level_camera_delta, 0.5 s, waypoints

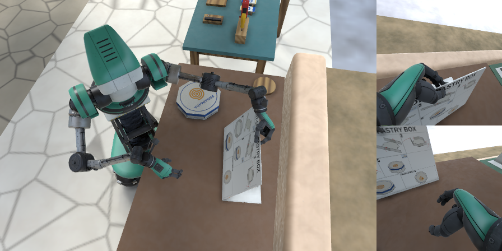R -130 1296 567, 40 82 41, 66 6 -75, 64, tips 15 7 124, 24 87 126, 6 86 125, -10 40 66, -21 39 60. L 269 1153 620, -44 62 -65, -90 -35 27, 7, tips 15 -33 125, 24 -55 126, 6 -56 125, -10 -40 66, -21 -39 59. Base. Camera 1405, -4 85 53, 100 5 0

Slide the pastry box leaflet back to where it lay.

R500500500500500500499t500500500i500500500m500500500r500500500l500500500 L492501555500504501493t503473489i497513494m499512494r500500497l501500497 B500500500
